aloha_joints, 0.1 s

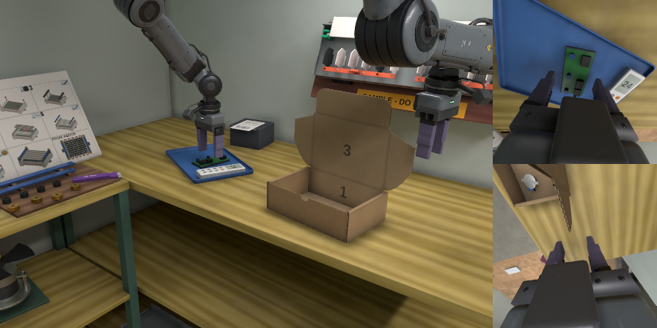R joints 7 4 -9 81 -83 -84 -12, 382 -142 197, -4 2 -100, 97 24 -3, 45. L joints -23 20 21 68 -38 -45 25, 172 492 44, 0 1 -100, 15 -99 -1, 75. Torso joints 746. Base. Camera -419 -751 512, 47 81 -35, 87 -50 0
[-0.408, 0.354, 0.368, 1.188, -0.660, -0.784, 0.428, 0.80, 0.127, 0.063, -0.156, 1.406, -1.449, -1.459, -0.217, 0.48, 0.746, 0.000, 0.000, 0.000]

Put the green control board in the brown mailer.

[-0.366, 0.359, 0.336, 1.091, -0.610, -0.734, 0.389, 0.80, 0.127, 0.063, -0.156, 1.405, -1.449, -1.458, -0.217, 0.48, 0.746, 0.000, 0.000, 0.000]
